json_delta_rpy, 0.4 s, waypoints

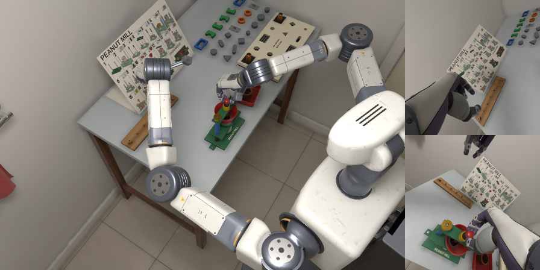R 562 -141 210, 0 0 -100, 98 20 0, 11, tips 15 32 124, 24 58 125, 6 58 125, -10 43 56, -22 41 51. L 729 37 301, 0 1 -100, -94 33 0, 15, tips 15 -25 125, 15 -68 125, 6 -43 74, -10 -40 66, -21 -40 59. Base. Camera 45 480 1268, 38 -36 -85, -71 -70 -2

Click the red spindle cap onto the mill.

{"right": {"rotation": {"roll": 0.0, "pitch": 0.1, "yaw": 0.0}, "grip": 0.17, "thumb": {"thumb_x": -0.1, "thumb_y": -3.7, "thumb_z": 0.3}, "index": {"index_x": 0.4, "index_y": 3.1, "index_z": 0.1}, "middle": {"middle_x": 0.1, "middle_y": 3.1, "middle_z": 0.0}, "ring": {"ring_x": -0.2, "ring_y": 0.3, "ring_z": -0.1}, "little": {"little_x": 0.8, "little_y": -0.8, "little_z": 0.7}}, "left": {"position": {"x": 0.2, "y": 0.3, "z": -0.2}, "thumb": {"thumb_x": -0.1, "thumb_y": -0.1, "thumb_z": 0.0}, "index": {"index_x": -0.5, "index_y": -0.4, "index_z": 0.4}, "middle": {"middle_x": -0.1, "middle_y": -0.1, "middle_z": 0.2}, "ring": {"ring_x": -0.1, "ring_y": -0.1, "ring_z": -0.5}, "little": {"little_x": 0.3, "little_y": 0.0, "little_z": 0.0}}, "base": {"forward": -0.1, "left": 0.0, "turn_left": 0.0}}
